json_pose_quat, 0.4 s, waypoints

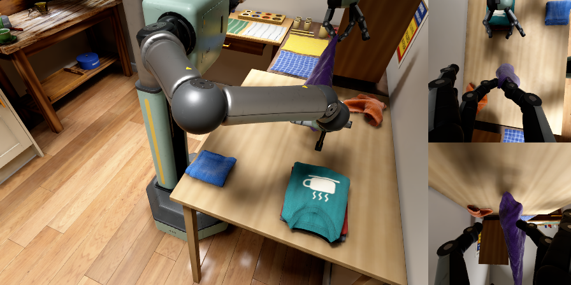R 570 -82 966, 6 77 -64, -100 2 -7, 60, tips 0 -40 145, 23 103 129, 0 38 147, -23 103 129. L 526 107 1165, 16 -39 -91, -99 0 -17, 0, tips 0 8 145, 23 -78 145, 0 -7 148, -23 -86 142. Base. Camera 485 -833 1508, -27 66 -70, 92 39 1
{"right": {"position": [0.570, -0.082, 0.966], "rotation": [0.324, -0.642, 0.638, 0.275], "gripper": 0.060, "thumb": [0.000, -0.040, 0.145], "index": [0.023, 0.103, 0.129], "middle": [0.000, 0.038, 0.147], "ring": [-0.023, 0.103, 0.129]}, "left": {"position": [0.526, 0.107, 1.165], "rotation": [0.082, 0.676, -0.704, 0.202], "gripper": 0.000, "thumb": [0.000, 0.008, 0.145], "index": [0.023, -0.078, 0.145], "middle": [0.000, -0.007, 0.148], "ring": [-0.023, -0.086, 0.142]}, "base": [0.000, 0.000, 0.000]}

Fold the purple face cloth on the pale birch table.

{"right": {"position": [0.569, -0.082, 0.966]}, "left": {"thumb": [0.000, -0.017, 0.132], "middle": [0.000, 0.029, 0.123]}}
